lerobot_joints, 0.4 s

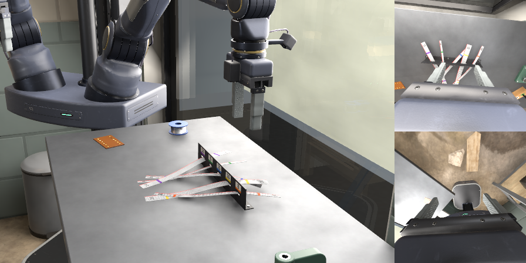R joints -58 43 -27 68 1 84 35, 439 75 1105, 0 0 -100, 0 -100 0, 110. L joints 43 38 -19 45 1 82 78, 384 686 997, 1 0 -100, 71 71 1, 70. Torso joints 511. Camera 1235 972 1294, -85 -39 -34, -42 91 0
{"right_j1.pos": -57.5, "right_j2.pos": 42.7, "right_j3.pos": -26.7, "right_j4.pos": 68.4, "right_j5.pos": 1.5, "right_j6.pos": 84.1, "right_j7.pos": 35.1, "right_grip.pos": 100, "left_j1.pos": 43.1, "left_j2.pos": 37.7, "left_j3.pos": -19.4, "left_j4.pos": 44.8, "left_j5.pos": 1.3, "left_j6.pos": 81.8, "left_j7.pos": 78.0, "left_grip.pos": 64, "t1.pos": 510.9}

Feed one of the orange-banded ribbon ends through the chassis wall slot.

{"done": true}
